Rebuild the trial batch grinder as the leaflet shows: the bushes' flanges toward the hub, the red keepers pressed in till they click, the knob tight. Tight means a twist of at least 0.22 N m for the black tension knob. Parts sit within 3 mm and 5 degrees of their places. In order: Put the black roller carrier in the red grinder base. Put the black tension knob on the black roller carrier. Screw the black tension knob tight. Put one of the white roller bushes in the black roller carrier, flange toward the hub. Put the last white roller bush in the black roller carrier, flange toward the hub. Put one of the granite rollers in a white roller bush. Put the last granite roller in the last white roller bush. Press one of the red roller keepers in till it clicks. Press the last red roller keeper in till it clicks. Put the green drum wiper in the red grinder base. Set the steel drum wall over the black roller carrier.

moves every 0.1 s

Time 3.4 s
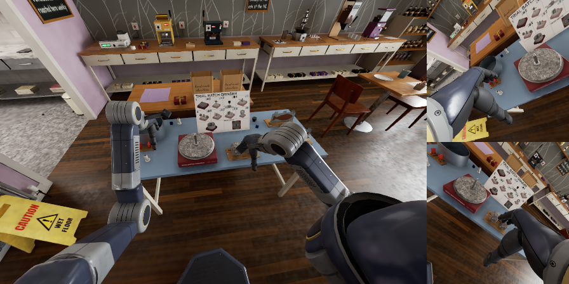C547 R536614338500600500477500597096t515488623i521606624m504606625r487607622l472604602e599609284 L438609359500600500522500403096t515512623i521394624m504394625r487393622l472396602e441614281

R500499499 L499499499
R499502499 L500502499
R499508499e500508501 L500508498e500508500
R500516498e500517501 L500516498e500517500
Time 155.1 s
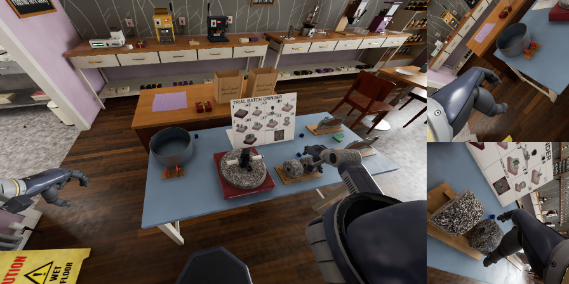C547 R628651358541591509478500598096t515488623i524603625m506606625r490540566l479540559e611604251 L389613298500600500488500401049t515485625i524421625m506421625r490460566l479461560e397614219

R500518499
R500513499
R500508499
hold
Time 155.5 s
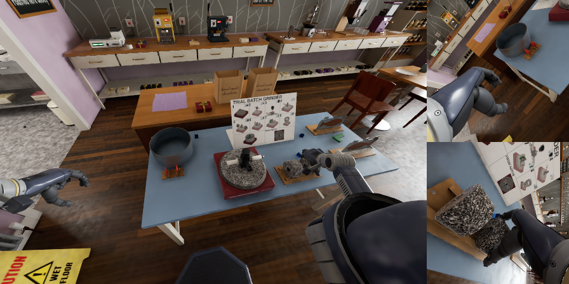C547 R628657358541591509478500598096t515488623i524603625m506607625r490540565l479540559e609607252 L389613298500600500488500401049t515485625i524421625m506421625r490460566l479461560e397614219

R499502498500500499500i500503499
Rt500506501i500497500m500496500
Ri500496500m500495500
R500501499t500508501m500495500
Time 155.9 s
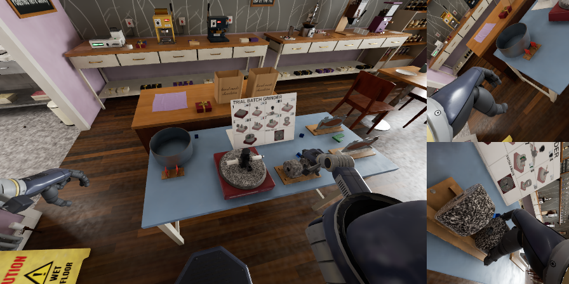C547 R628657359542590510478500598096t515489623i524602626m506603625r490541565l479540559e609607252 L389613298500600500488500401049t515485625i524421625m506421625r490460566l479461560e397614219

Rt500503501i500502499m500495500
Rm500495500
Rm500495500
Rm500495500
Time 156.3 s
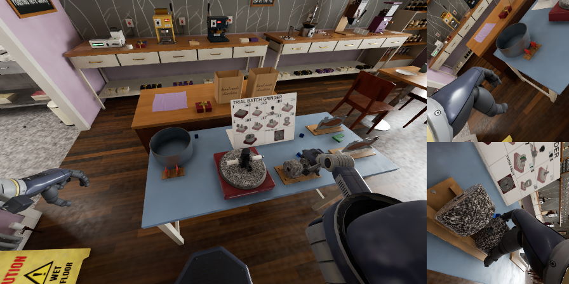C547 R628657359542590510478500598096t514489623i523602625m506597625r490540565l479540559e609607252 L389613298500600500488500401049t515485625i524421625m506421625r490460566l479461560e397614219

Rt501503502m500495500
Rt501510503i500498500m500497500
Rt501524505i500491502m500491500r500500498l500500498
Rt501537504i499484503m500484499r500500497
Rt501540503i499483503m500481498l501500497
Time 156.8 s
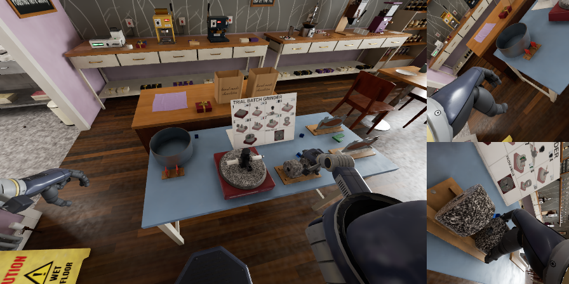C547 R628657359542590510478500598088t514495625i523600626m506595625r490540563l479540558e609607252 L389613298500600500488500401049t515485625i524421625m506421625r490460566l479461560e397614219

Ri499482503r500500497
Rm500481498r500500497l501501498
Ri500483503l500500498
Rr500500497l500500498
hold
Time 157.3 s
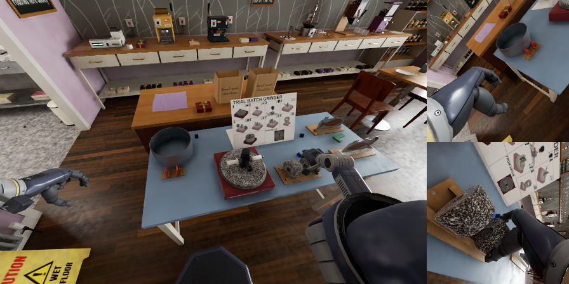C547 R628657359542590510478499598086t514495625i523598627m506593625r490540560l479540554e609607252 L389613298500600500488500401049t515485625i524421625m506421625r490460566l479461560e397614219

Ri500485502r500501497l500501498
R501496498e504494500
R500489498
R499473498r500501499l500501498
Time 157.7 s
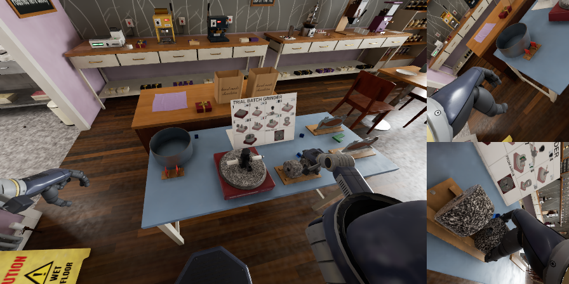C547 R628656358542591509478500598086t515495625i524598627m507593625r490541557l478541552e610606251 L389613298500600500488500401049t515485625i524421625m506421625r490460566l479461560e397614219

R496457499
R493445498m499484498r499501499
R490443498e514478503 L498500498
R490444498e515476505
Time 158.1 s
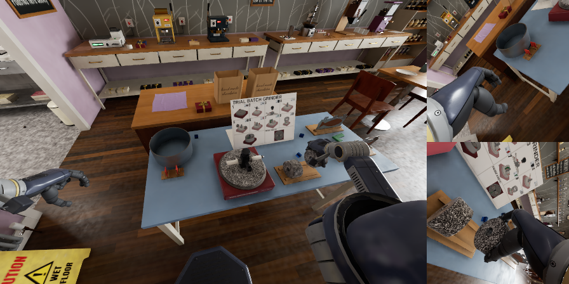C547 R626636358542590509478500598086t515494625i524598627m507593625r490542556l478542551e614599251 L389613298500600500488500401049t515485625i524421625m506421625r490460566l479461560e397614219

R491445498e514475507
R490445498e513475509
R487446498e512474510
R479451497e511474511
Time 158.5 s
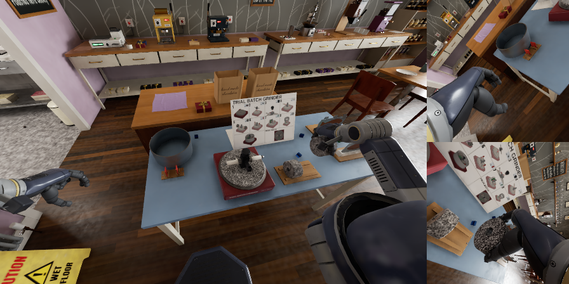C547 R621613357542590509478500598086t515494625i524598627m507593625r490542556l478542551e620588254 L389613298500600500488500401049t515485625i524421625m506421625r490460566l479461560e397614219

R471456496e509476512
R460468494t499536502m499484499r500501500e505484514
R453480494e503490516
R449490494e501493520
